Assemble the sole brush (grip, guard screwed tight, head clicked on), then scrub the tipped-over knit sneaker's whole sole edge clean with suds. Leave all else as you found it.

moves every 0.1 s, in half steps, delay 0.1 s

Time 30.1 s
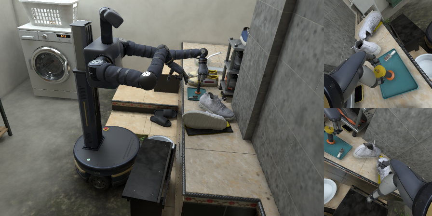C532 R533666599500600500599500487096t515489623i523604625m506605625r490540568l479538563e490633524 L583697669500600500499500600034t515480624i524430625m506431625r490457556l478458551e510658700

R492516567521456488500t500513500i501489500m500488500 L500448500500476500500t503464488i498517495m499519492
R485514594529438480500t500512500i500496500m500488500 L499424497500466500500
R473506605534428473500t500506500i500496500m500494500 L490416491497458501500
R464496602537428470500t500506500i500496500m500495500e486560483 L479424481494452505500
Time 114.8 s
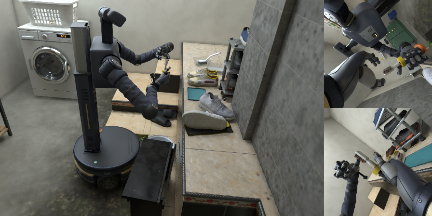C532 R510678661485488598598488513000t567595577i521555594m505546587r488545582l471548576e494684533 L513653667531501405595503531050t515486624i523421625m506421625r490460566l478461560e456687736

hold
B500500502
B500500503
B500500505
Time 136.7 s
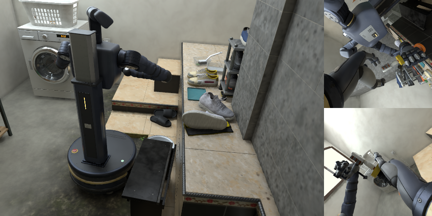C532 R403678718403488522524488596000t566596578i521547590m505541584r489540580l471545572e516684656 L398652722600501495505503600050t515486624i523421625m506421625r490460566l478461560e313687695

B509500510
B510500511
B510500512
B510500512
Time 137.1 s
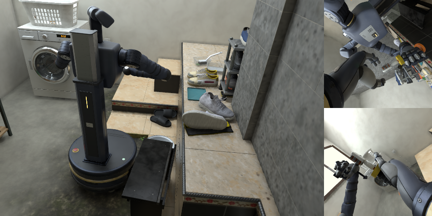C532 R400678722403488519521488597000t566596578i521547590m505541584r489540580l471545572e515684663 L396652726600501498502503600050t515486624i523421625m506421625r490460566l478461560e311687696

B510500512
B510500511
B509500511
B509500511
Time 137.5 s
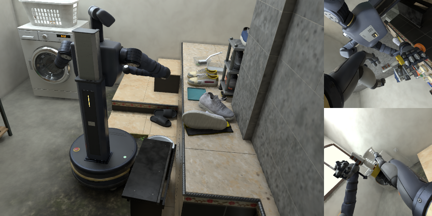C532 R397678726402488516517488598000t566596578i521547590m505541584r489540580l471545572e514684671 L392652730600501501499503600050t515486624i523421625m506421625r490460566l478461560e309687697

B508500510
B507500508
B505500506
B504500504
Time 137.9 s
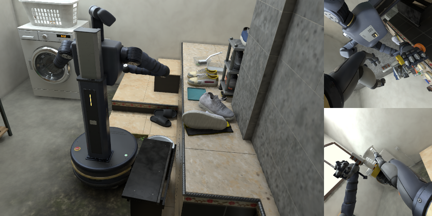C532 R394678729402488513514488598000t566596578i521547590m505541584r489540580l471545572e513684678 L389652733600501504496503600050t515486624i523421625m506421625r490460566l478461560e307687697

B503500503
hold
B501500501
B502500502
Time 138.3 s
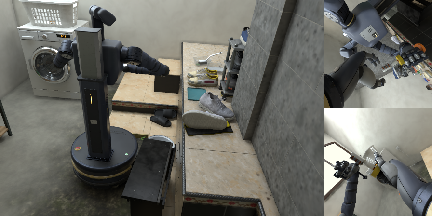C532 R393678730401488512513488598000t566596578i521547590m505541584r489540580l471545572e513684680 L388652734600501505495503600050t515486624i523421625m506421625r490460566l478461560e306687698

B503500504
B505500506
B507500508
B508500509
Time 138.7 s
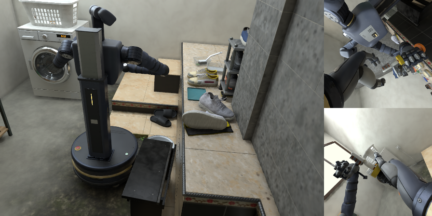C532 R392678731401488511512488598000t566596578i521547590m505541584r489540580l471545572e512684683 L387652735600501506494503600050t515486624i523421625m506421625r490460566l478461560e306687698

B508500510
B509500511
B510500512
B511500512
